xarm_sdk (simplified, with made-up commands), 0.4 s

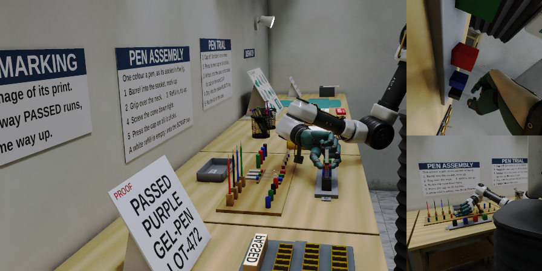R 465 -34 74, 49 82 -31, -84 53 8, 7, tips 15 31 124, 16 62 126, 7 44 69, -10 40 62, -22 40 56. Base. Camera 1095 922 394, -28 -94 -20, -95 30 -5
arm.set_servo_cartesian([464.6, -34.0, 74.1, 165.0, 71.2, -136.6])
arm.set_gripper_position(60)
arm.move_thumb(15.0, 31.3, 124.3)
arm.move_index(15.8, 62.1, 125.7)
arm.move_middle(6.8, 43.9, 69.2)
arm.move_ring(-10.1, 40.4, 62.0)
arm.move_little(-22.0, 40.0, 56.3)
base.move(0.0, 0.0, 0.0)

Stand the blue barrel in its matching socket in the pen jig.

arm.set_servo_cartesian([470.7, -68.0, 91.6, 152.5, 59.6, -156.9])
arm.move_thumb(14.8, 31.4, 124.3)
arm.move_index(15.7, 62.0, 125.7)
arm.move_middle(5.8, 43.8, 71.2)
arm.move_ring(-10.1, 40.3, 64.4)
arm.move_little(-21.3, 39.5, 58.8)
base.move(0.1, 0.2, 0.0)
